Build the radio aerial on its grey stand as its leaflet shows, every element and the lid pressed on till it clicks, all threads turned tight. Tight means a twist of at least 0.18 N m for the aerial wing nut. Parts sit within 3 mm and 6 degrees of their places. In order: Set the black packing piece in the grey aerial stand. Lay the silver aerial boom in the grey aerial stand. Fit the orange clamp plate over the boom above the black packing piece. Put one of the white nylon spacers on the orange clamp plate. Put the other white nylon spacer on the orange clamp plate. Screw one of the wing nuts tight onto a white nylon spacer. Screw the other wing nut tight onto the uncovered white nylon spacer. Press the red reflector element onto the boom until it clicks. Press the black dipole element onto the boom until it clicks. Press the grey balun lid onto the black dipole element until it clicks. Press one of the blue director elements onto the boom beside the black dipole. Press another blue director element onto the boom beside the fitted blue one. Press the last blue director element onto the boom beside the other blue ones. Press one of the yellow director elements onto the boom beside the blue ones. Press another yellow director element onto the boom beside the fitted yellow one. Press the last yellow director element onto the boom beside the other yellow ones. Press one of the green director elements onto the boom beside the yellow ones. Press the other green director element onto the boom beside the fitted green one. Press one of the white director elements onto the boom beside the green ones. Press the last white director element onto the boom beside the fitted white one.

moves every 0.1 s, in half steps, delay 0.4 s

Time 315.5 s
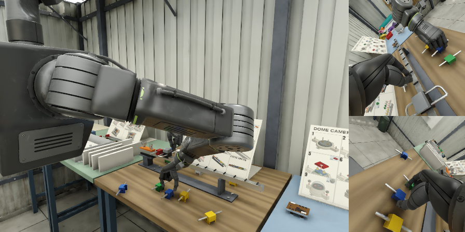C510 R495602434500600500416500555027t513513605i513567605m505536562r492533556l482533550e531526358 L499578477501600501426500567000t512467604i514457605m505464559r492467553l482466548e412517474

R498380502e511440493 L391482438521554464500t500502500e377496519
R498396500e506454497 L389492436519556462500i500501500l500501501
R498420500498498502500e504464497 L389508438515556460500t500499500i500501500
R498444500 L389524438513556459500
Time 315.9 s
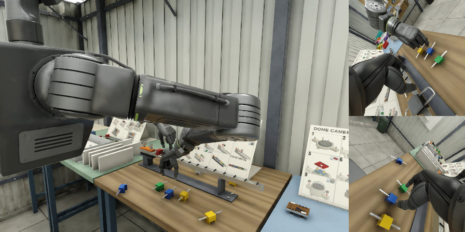C510 R495586435500600500416500555027t513513605i513567605m505536562r492533556l482533550e534516356 L488574470515598511441500581028t513489605i513433605m505464562r492467555l482466549e395515480

R500470498 L393554440509556461500
L398580445507554461500
R500496498 L407602450502548464500
L419610456500542468500
